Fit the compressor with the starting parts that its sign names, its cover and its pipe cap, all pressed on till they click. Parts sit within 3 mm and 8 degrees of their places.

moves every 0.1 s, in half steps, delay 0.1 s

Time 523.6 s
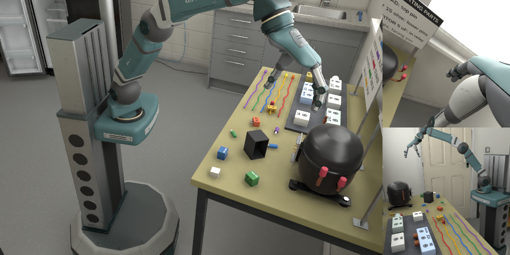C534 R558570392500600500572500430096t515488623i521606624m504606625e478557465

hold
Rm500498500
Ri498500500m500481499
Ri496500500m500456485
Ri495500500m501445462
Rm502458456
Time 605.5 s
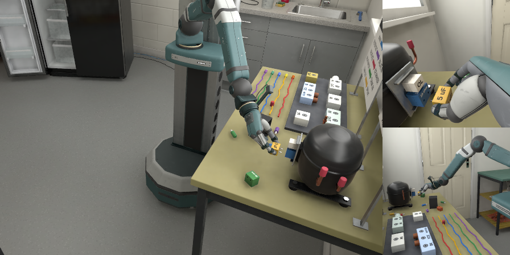C534 R574639434570561463455498411018t515524624i514569625m506545563e528550541

R510498497
R508500497
R509500495500498500500
R508500497
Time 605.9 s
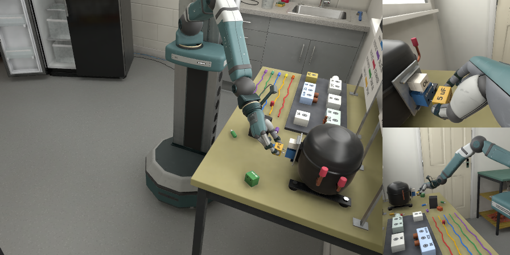C534 R576639433570563465456499410018t515524624i514569625m506545563e529551541

R506498497
R506500497
R506500497
hold
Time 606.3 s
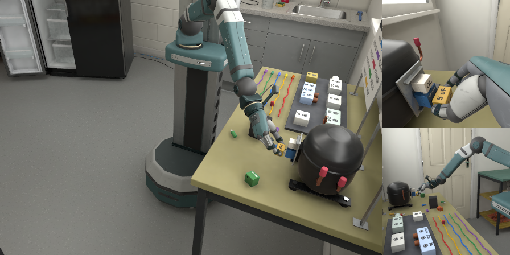C534 R578639433570563466456499410018t515524624i514569625m506545563e529552541

hold
hold
R504500496
R509500495500498502500
R513500495500498500500
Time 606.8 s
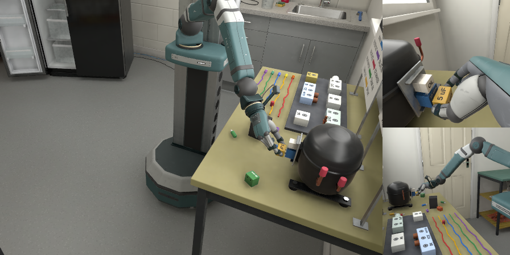C534 R579639432570563466457499410018t515524624i514569625m506545563e529553541

R513500495502500498500
R515500494502502496500
R517502492502502496500
R523502490504500496500
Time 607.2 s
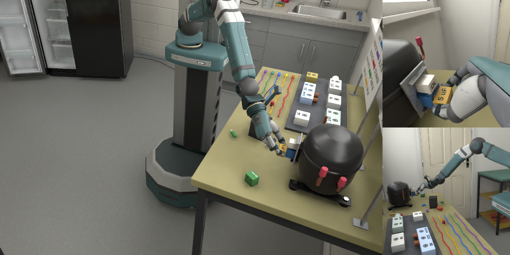C534 R580639432571562466456501410018t513524624i514569625m506545563e530553540

R525502489502500496500
R525502489
hold
R519504494498498502500
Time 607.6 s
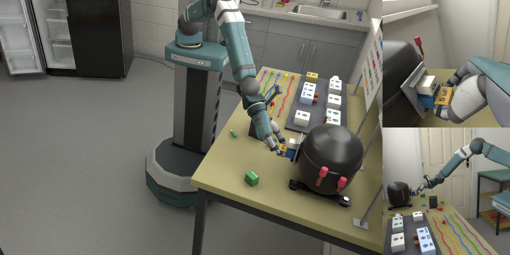C534 R580639432571562467455504411018t511524624i514569625m506545563e530554540

R513504495496496504500
R508502497494496503500
R504502498494496503500
hold
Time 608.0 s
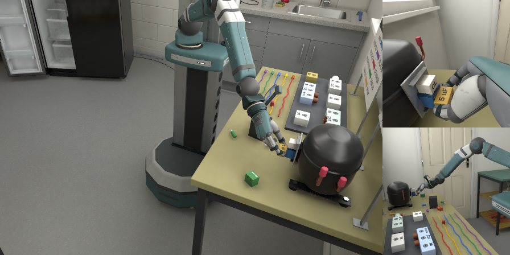C534 R580639432570563467457501410018t513524624i514569625m506545563e530553540

R506502499
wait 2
R506502499t502514497i503485497
R504500498t499500500i500499500
R504500498500500500500t500498500i500502500
Rt500496500i500504500
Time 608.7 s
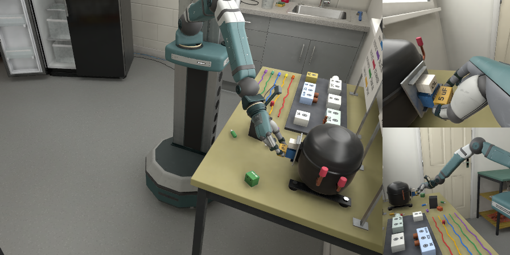C534 R580639432570563466457500410020t513523624i514571625m506545563e530553541

Rt501490500i500509500m500499503
R498500502t502490500i501510500m500499506
R489498505t502493500i501506500m500498507
R481496508500502500500t501498500m500499507
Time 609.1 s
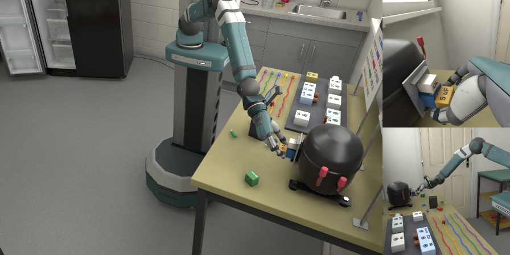C534 R580639432570563466457500410034t514514624i515580625m506544567e530552541

R470494513500504500500i500499500m500500505
R464492516500504500500
R468492515500504500500m500501502
R477494511
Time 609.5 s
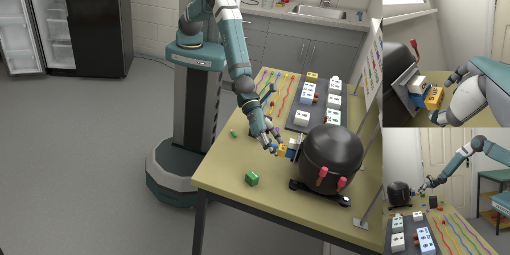C534 R573638435569563465454500411034t515513624i515580625m506543573e527548542

hold
R496500502500500500500
hold
hold
R491492523t500494500i500506500
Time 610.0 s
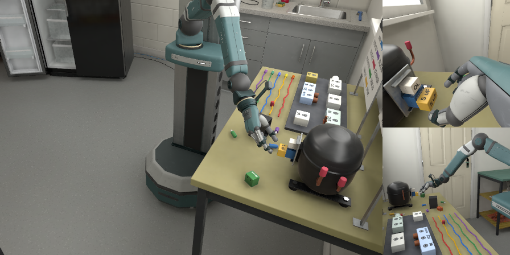C534 R571637436569563464454500411034t515513624i515580625m506544574e526547543

R483486548t500487500i500513500
R476478572
R472476585
R470478593
